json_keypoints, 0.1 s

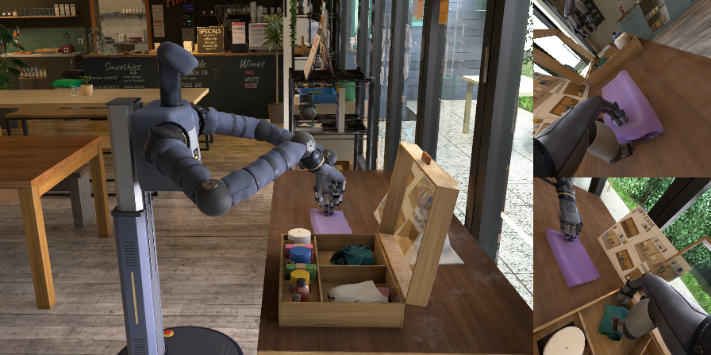R 559 -223 194, 1 0 -100, 82 57 1, 30, tips 15 24 124, 24 69 125, 6 69 125, -10 40 66, -21 39 60. L 585 144 19, 1 -16 -99, -7 98 -16, 35, tips 15 -20 124, 24 -69 125, 6 -70 125, -10 -40 66, -21 -39 60. Base. Camera 458 -1743 743, -5 95 -30, 100 5 -2
{"right": {"points": [558.7, -223.7, 313.7, 538.8, -237.5, 193.5, 579.9, -209.0, 193.8], "thumb": [14.8, 24.1, 124.0], "index": [23.6, 69.4, 125.3], "middle": [6.5, 68.8, 125.0], "ring": [-10.1, 40.2, 66.0], "little": [-21.1, 39.1, 59.6]}, "left": {"points": [583.5, 163.3, 137.7, 583.2, 171.1, 14.9, 587.1, 117.4, 23.6], "thumb": [15.4, -19.7, 124.3], "index": [23.9, -68.6, 125.3], "middle": [6.0, -69.8, 125.1], "ring": [-9.9, -40.4, 65.7], "little": [-21.5, -38.9, 59.7]}, "base": [0.0, 0.0, 0.000]}

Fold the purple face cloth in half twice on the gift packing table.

{"right": {"points": [559.0, -223.7, 313.6, 539.1, -237.5, 193.4, 580.2, -209.0, 193.7], "thumb": [14.9, 24.1, 124.0], "middle": [6.3, 68.3, 125.6], "ring": [-10.2, 40.3, 66.0], "little": [-20.8, 39.1, 59.6]}, "left": {"points": [584.6, 163.2, 136.1, 584.3, 163.4, 13.9, 587.7, 118.0, 22.5], "thumb": [15.3, -24.2, 124.3], "index": [23.9, -63.6, 125.3], "middle": [6.0, -64.6, 125.1], "ring": [-10.0, -39.7, 65.3], "little": [-21.0, -39.0, 59.0]}}
